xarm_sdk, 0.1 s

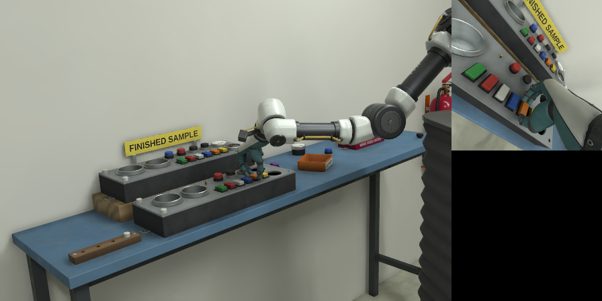R 591 -261 80, -15 -10 -98, 58 -81 -1, 27, tips 15 27 124, 24 69 125, 6 69 125, -10 43 56, -22 42 51. Base. Camera 787 1226 535, -7 -97 -24, -99 9 -6
arm.set_servo_cartesian([590.5, -261.0, 79.8, -179.7, 10.5, 35.9])
arm.set_gripper_position(242)
arm.move_thumb(14.7, 26.6, 124.0)
arm.move_index(23.6, 68.9, 125.1)
arm.move_middle(6.5, 69.0, 125.1)
arm.move_ring(-10.3, 43.1, 56.2)
arm.move_little(-22.0, 42.3, 50.9)
base.move(0.0, 0.0, 0.0)

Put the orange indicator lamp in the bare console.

arm.set_servo_cartesian([590.6, -260.7, 80.0, -179.7, 10.5, 35.9])
arm.set_gripper_position(272)
arm.move_thumb(14.8, 24.1, 123.9)
arm.move_index(23.6, 71.5, 125.2)
arm.move_middle(6.4, 72.1, 125.1)
arm.move_ring(-10.7, 42.6, 56.0)
arm.move_little(-21.6, 42.3, 50.8)
